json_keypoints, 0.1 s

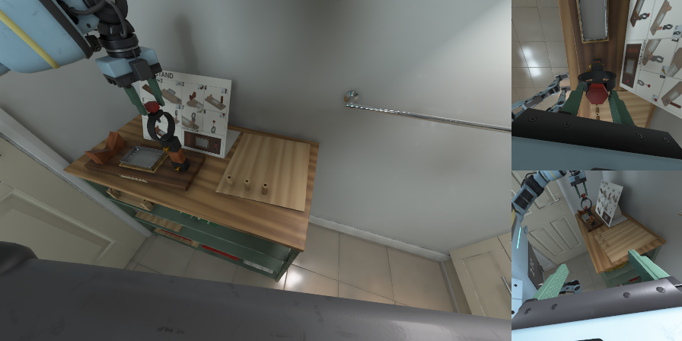R 328 -319 370, 36 82 -45, 90 -43 -6, 110. L 579 337 288, -1 0 -100, 90 -43 -1, 46. Base. Camera 180 8 531, 64 7 -77, 11 -99 0
{"right": {"points": [285.3, -417.2, 423.2, 269.8, -291.0, 373.7, 387.0, -346.8, 365.6]}, "left": {"points": [579.5, 336.9, 408.2, 608.3, 323.3, 288.0, 549.0, 351.3, 288.5]}, "base": [0.0, 0.0, 0.000]}

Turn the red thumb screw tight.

{"right": {"points": [285.3, -417.3, 423.5, 269.9, -291.1, 374.0, 387.1, -346.9, 366.0]}, "left": {"points": [579.9, 336.1, 409.2, 612.3, 339.2, 289.2, 546.9, 335.5, 289.3]}, "base": [0.0, 0.2, 0.000]}
